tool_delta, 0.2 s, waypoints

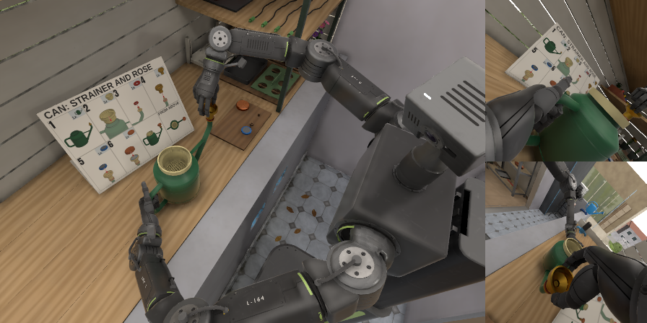R -54 602 643, 0 100 0, -38 0 -93, 44, tips 13 12 104, 20 68 105, 5 68 105, -8 34 53, -18 33 48. L -177 735 411, 55 -1 84, 84 1 -55, 0, tips 57 -79 67, 19 -36 49, 4 -35 44, -10 -35 44, -24 -39 54. Base. Camera 834, 7 81 59, 100 -9 0

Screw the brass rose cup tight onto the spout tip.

R499500500500500567486t501511499i499494500m500493500r500500497l501500497 L499500500500499498500t497498500i500498498m500497499r500499498l500498499 B500500500
